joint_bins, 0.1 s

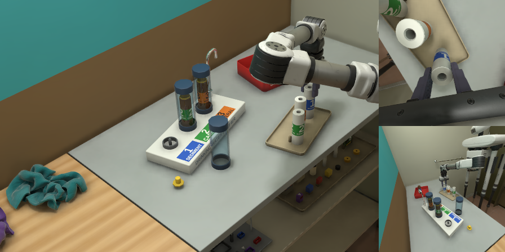R joints -54 108 92 133 78 76 -162, 584 -83 957, 1 -1 -100, 100 -9 1, 35. Torso joints 667. Base. Camera -278 1194 1949, 61 -53 -59, -70 -71 -8

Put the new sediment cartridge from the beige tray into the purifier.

128 128 127 128 127 128 128 0 128 128 128 128
